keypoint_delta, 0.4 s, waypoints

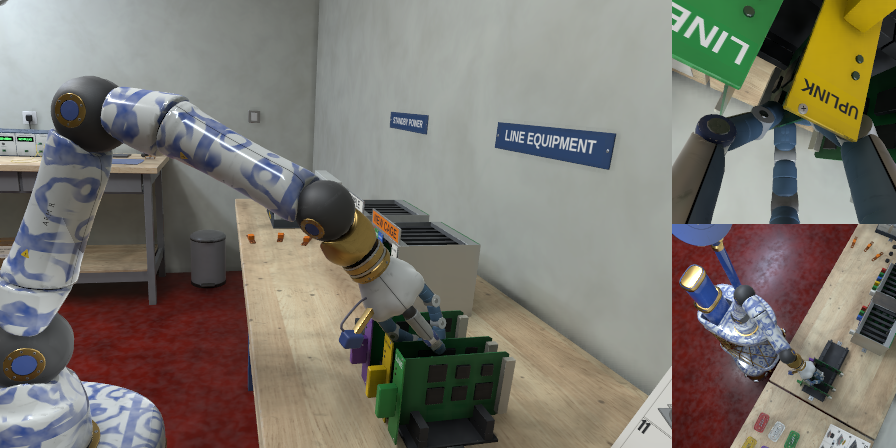R 154 319 611, 64 75 16, -22 -2 98, 4, tips 0 -9 148, 10 6 148, -8 6 148. Base. Camera 432, 1 25 97, 100 -5 0

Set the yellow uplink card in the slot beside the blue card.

R500488500509501458491499542t500535470i459475456m540475455 B500500500
